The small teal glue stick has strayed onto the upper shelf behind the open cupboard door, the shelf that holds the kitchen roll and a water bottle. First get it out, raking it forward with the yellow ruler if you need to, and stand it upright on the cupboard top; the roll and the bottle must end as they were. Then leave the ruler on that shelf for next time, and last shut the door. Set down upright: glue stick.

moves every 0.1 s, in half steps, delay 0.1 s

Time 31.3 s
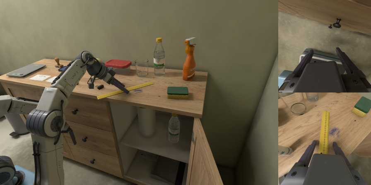C531 R477606432560576525538500408043e419586352 L379688421500600500600500495080e337584376

R500502500500500500490
R500504500500500502490
R500504500500500502490
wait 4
R500496500
R500488500
R500474496498502500500
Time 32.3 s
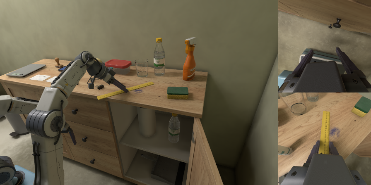C531 R477606432559576525539500408033e419586352 L379688421500600500600500495080e337584376

R502460490498504500500
R505456472496510500500
R508458454494518500500
R513468431492528502500
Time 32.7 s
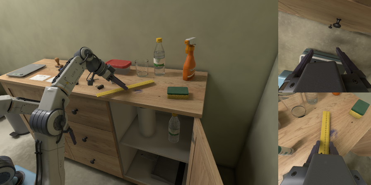C531 R478601431560577523537500407033e420587355 L379688421500600500600500495080e337584376

R516478411490534502500
R519486401488538501500
R517492399486540501500
R517496403486538501500
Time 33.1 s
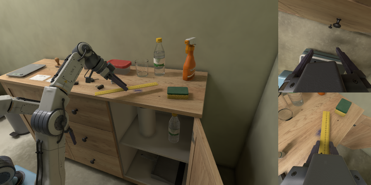C531 R480597419562578510521495402033e420587355 L379688421500600500600500495080e337584376

R516498407484536501500
R516502407484534503500
R516506409480530505500
R516512409476526509500
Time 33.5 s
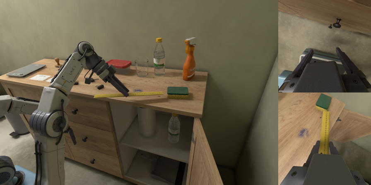C531 R483597404561579491501487401033e421587353 L379688421500600500600500495080e337584376

R516518413473518513500
R516528423471510519500
R513534435471500525500
R510538450473490529500
